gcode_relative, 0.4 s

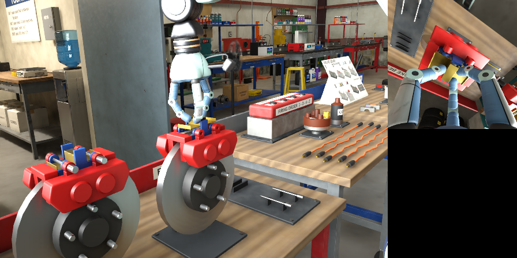R 439 208 1049, -2 -6 -100, -10 99 -6, 22, tips 0 -23 146, 14 10 144, -14 10 143. Base. Camera -156 696 1226, 75 -61 -26, -64 -77 -5

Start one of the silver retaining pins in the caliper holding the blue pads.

G91 G1 X-10.0 Y-63.4 Z28.9 A3.6 B-0.7 C0.0 S52.3
M100 (thumb) 0.0 -7.3 0.8
M100 (index) 6.6 3.6 0.2
M100 (middle) -7.5 3.9 1.4
